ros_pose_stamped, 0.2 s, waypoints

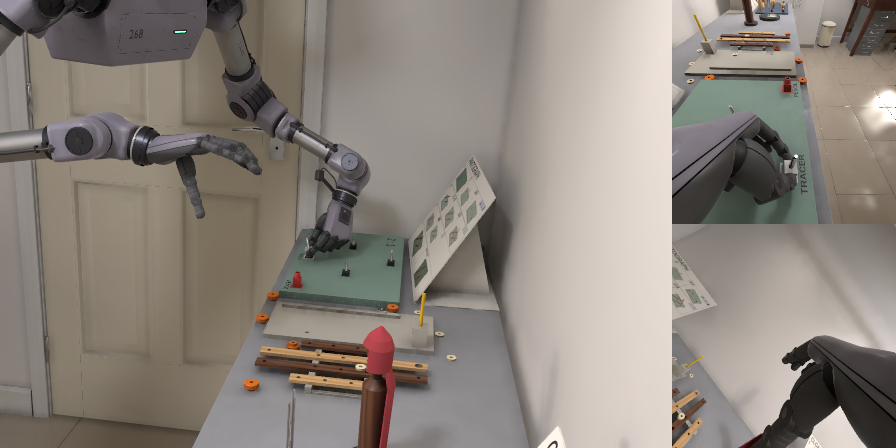R 351 -149 346, 70 8 -71, 60 48 64, 96, tips 15 -12 123, 26 105 124, 5 106 125, -16 106 122, -40 102 103. L 200 417 40, -56 -10 -82, -60 73 32, 4, tips 15 -34 124, 22 -60 125, 5 -45 63, -12 -43 56, -28 -40 51. Base. Camera 1062 -1124 690, -44 84 -31, 88 48 6
right_pose: {position: {x: 0.3508, y: -0.1492, z: 0.3458}, orientation: {x: 0.457, y: 0.803, z: 0.224, w: 0.309}}
right_gripper: {position: 0.0960}
right_thumb: {thumb_x: 0.0150, thumb_y: -0.0121, thumb_z: 0.1231}
right_index: {index_x: 0.0259, index_y: 0.1055, index_z: 0.1244}
right_middle: {middle_x: 0.0050, middle_y: 0.1064, middle_z: 0.1253}
right_ring: {ring_x: -0.0161, ring_y: 0.1062, ring_z: 0.1217}
right_little: {little_x: -0.0397, little_y: 0.1020, little_z: 0.1032}
left_pose: {position: {x: 0.2000, y: 0.4168, z: 0.0403}, orientation: {x: 0.364, y: -0.882, z: -0.063, w: 0.293}}
left_gripper: {position: 0.0039}
left_thumb: {thumb_x: 0.0148, thumb_y: -0.0336, thumb_z: 0.1235}
left_index: {index_x: 0.0216, index_y: -0.0598, index_z: 0.1249}
left_middle: {middle_x: 0.0050, middle_y: -0.0450, middle_z: 0.0626}
left_ring: {ring_x: -0.0118, ring_y: -0.0428, ring_z: 0.0555}
left_little: {little_x: -0.0277, little_y: -0.0399, little_z: 0.0510}
base: {forward: 0.0000, left: 0.0000, turn_left: 0.000}

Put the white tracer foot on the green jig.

right_pose: {position: {x: 0.3508, y: -0.1491, z: 0.3458}, orientation: {x: 0.457, y: 0.803, z: 0.225, w: 0.309}}
right_index: {index_x: 0.0259, index_y: 0.1054, index_z: 0.1244}
right_middle: {middle_x: 0.0050, middle_y: 0.1063, middle_z: 0.1253}
right_ring: {ring_x: -0.0161, ring_y: 0.1062, ring_z: 0.1218}
left_pose: {position: {x: 0.1981, y: 0.4138, z: 0.0392}, orientation: {x: 0.363, y: -0.882, z: -0.061, w: 0.294}}
left_gripper: {position: 0.0000}
left_thumb: {thumb_x: 0.0202, thumb_y: -0.0527, thumb_z: 0.1164}
left_index: {index_x: 0.0206, index_y: -0.0410, index_z: 0.1170}
left_middle: {middle_x: 0.0050, middle_y: -0.0443, middle_z: 0.0632}
left_ring: {ring_x: -0.0115, ring_y: -0.0416, ring_z: 0.0566}
left_little: {little_x: -0.0273, little_y: -0.0393, little_z: 0.0514}
base: {forward: 0.0000, left: 0.0005, turn_left: 0.000}
